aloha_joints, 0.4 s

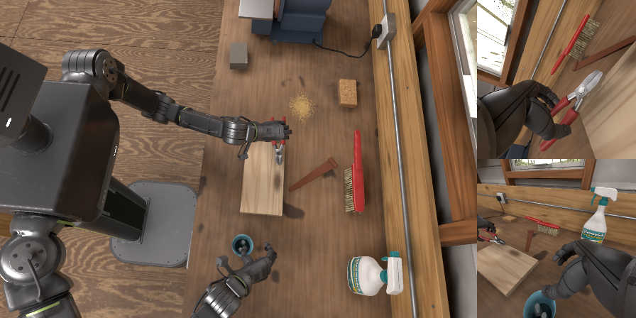R joints 68 63 -89 111 -110 25 -124, 505 -140 143, -10 61 -79, 99 16 0, 46, tips 12 10 104, 20 68 105, 5 68 105, -8 34 56, -18 33 50. L joints 10 15 -18 106 -21 -67 22, 557 239 69, 27 36 -89, -95 -4 -31, 43, tips 13 -11 104, 17 -66 106, 3 -67 105, -10 -59 102, -23 -61 92. Torso joints 816. Camera 458 -198 1020, -3 34 -94, 100 9 0
[0.168, 0.263, -0.306, 1.855, -0.374, -1.163, 0.378, 0.53, 0.013, -0.011, 0.104, 0.017, -0.066, 0.106, 0.003, -0.067, 0.105, -0.010, -0.059, 0.102, -0.023, -0.061, 0.092, 1.185, 1.093, -1.561, 1.936, -1.919, 0.434, -2.161, 0.57, 0.012, 0.010, 0.104, 0.020, 0.068, 0.105, 0.005, 0.068, 0.105, -0.008, 0.034, 0.056, -0.018, 0.033, 0.050, 0.816]

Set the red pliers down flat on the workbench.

[-0.058, 0.444, -0.289, 2.147, -0.088, -1.142, 0.288, 0.35, 0.014, -0.042, 0.096, 0.017, -0.046, 0.101, 0.004, -0.058, 0.103, -0.010, -0.059, 0.102, -0.023, -0.061, 0.092, 1.185, 1.093, -1.561, 1.935, -1.919, 0.434, -2.161, 0.58, 0.012, 0.009, 0.104, 0.020, 0.068, 0.105, 0.005, 0.069, 0.105, -0.008, 0.034, 0.056, -0.017, 0.033, 0.050, 0.816]
